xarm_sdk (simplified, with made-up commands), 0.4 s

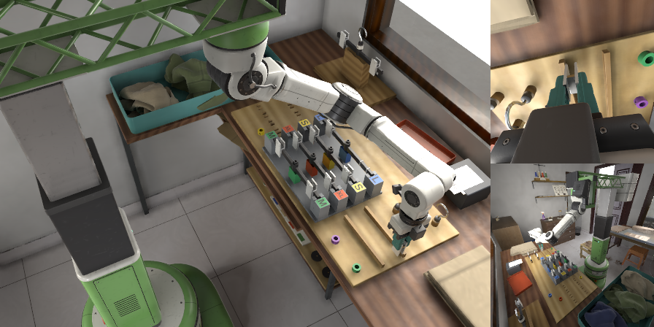R 656 -342 80, 0 0 -100, -100 4 0, 18. Base. Camera -27 -802 1223, 28 60 -75, 90 -44 -2
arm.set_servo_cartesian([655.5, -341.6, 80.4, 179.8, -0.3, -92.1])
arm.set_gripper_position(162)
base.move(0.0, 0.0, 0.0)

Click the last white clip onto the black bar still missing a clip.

arm.set_servo_cartesian([672.4, -275.8, 123.3, 179.9, -0.3, -91.6])
arm.set_gripper_position(0)
base.move(0.1, -0.1, 0.0)
